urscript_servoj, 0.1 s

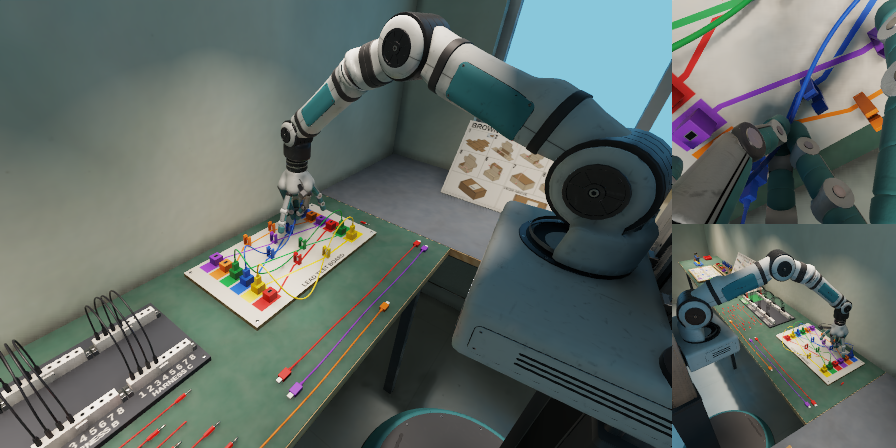R joints 16 65 67 1 48 -10, 700 -185 826, 0 1 -100, 99 -12 0, 0, tips 0 -6 148, 91 -29 144, 6 4 150, -6 3 150, -90 -29 145. Torso joints 735. Base. Camera 162 532 1367, 41 -74 -54, -85 -52 7
servoj([0.2851, 1.1311, 1.1632, 0.0100, 0.8459, -0.1692])
rq_move(255)
set_thumb([0.000, -0.006, 0.148])
set_index([0.091, -0.029, 0.144])
set_middle([0.006, 0.004, 0.150])
set_ring([-0.006, 0.003, 0.150])
set_little([-0.090, -0.029, 0.145])
set_torso([0.735])
set_base([0.000, 0.000, 0.0000])

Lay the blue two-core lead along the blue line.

servoj([0.2797, 1.1434, 1.1381, -0.0006, 0.8538, -0.1340])
rq_move(242)
set_thumb([0.000, 0.012, 0.138])
set_index([0.089, -0.029, 0.146])
set_middle([-0.007, -0.010, 0.141])
set_ring([0.007, -0.010, 0.140])
set_little([-0.089, -0.029, 0.145])
